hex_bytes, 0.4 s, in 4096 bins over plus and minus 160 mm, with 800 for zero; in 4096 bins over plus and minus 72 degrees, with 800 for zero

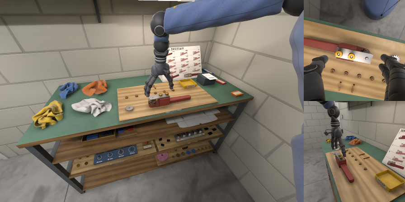R 47 382 624, 0 100 1, -91 1 -42, 152, tips 0 -88 177, 15 86 178, -15 86 178. Camera 511, 0 60 80, 100 0 0

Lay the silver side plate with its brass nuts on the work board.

7FF80E8358007FE8A3000800800800800800800800800800
